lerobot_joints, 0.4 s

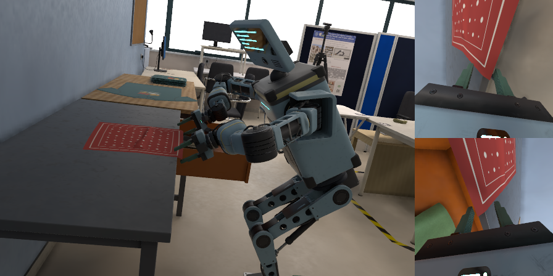R joints 129 48 -119 135 13 -79 17, 533 -198 178, 85 0 -52, 52 0 85, 46. L joints 112 52 -100 136 11 -80 5, 531 194 176, 85 -3 -53, -53 -1 -85, 46. Torso joints 293. Base. Camera 541 1458 618, -8 -96 -27, -99 5 13
{"right_j1.pos": 128.6, "right_j2.pos": 48.2, "right_j3.pos": -119.3, "right_j4.pos": 135.3, "right_j5.pos": 12.7, "right_j6.pos": -79.3, "right_j7.pos": 17.1, "right_grip.pos": 42, "left_j1.pos": 111.6, "left_j2.pos": 52.5, "left_j3.pos": -100.5, "left_j4.pos": 135.6, "left_j5.pos": 10.9, "left_j6.pos": -80.2, "left_j7.pos": 5.2, "left_grip.pos": 42, "t1.pos": 293.3, "forward.pos": 0.0, "left.pos": 0.0, "turn_left.pos": 0.0}

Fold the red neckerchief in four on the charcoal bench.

{"right_j1.pos": 128.3, "right_j2.pos": 48.4, "right_j3.pos": -119.2, "right_j4.pos": 135.4, "right_j5.pos": 12.1, "right_j6.pos": -79.2, "right_j7.pos": 17.4, "right_grip.pos": 28, "left_j1.pos": 111.6, "left_j2.pos": 52.4, "left_j3.pos": -100.5, "left_j4.pos": 135.6, "left_j5.pos": 10.9, "left_j6.pos": -80.3, "left_j7.pos": 5.3, "left_grip.pos": 28, "t1.pos": 293.3, "forward.pos": 0.0, "left.pos": 0.0, "turn_left.pos": 0.0}
